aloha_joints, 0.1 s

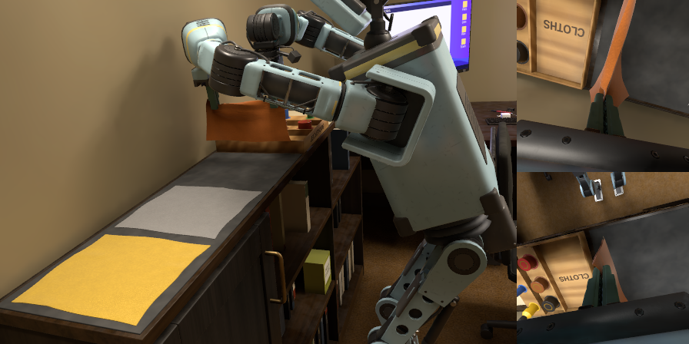R joints 140 1 -87 90 119 -102 90, 367 47 168, 0 -15 -99, -1 99 -15, 2. L joints 132 15 -89 68 111 -95 57, 552 49 168, 0 -15 -99, -1 99 -15, 2. Torso joints 449. Base. Camera -105 1283 429, 38 -86 -33, -92 -37 -10
[2.299, 0.261, -1.558, 1.192, 1.940, -1.663, 0.988, 0.02, 2.441, 0.014, -1.524, 1.563, 2.069, -1.778, 1.569, 0.02, 0.449, 0.000, 0.000, 0.000]

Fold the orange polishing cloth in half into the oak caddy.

[2.279, 0.211, -1.538, 1.162, 1.944, -1.606, 1.010, 0.00, 2.480, 0.076, -1.581, 1.631, 2.105, -1.789, 1.546, 0.00, 0.450, 0.000, 0.000, 0.000]
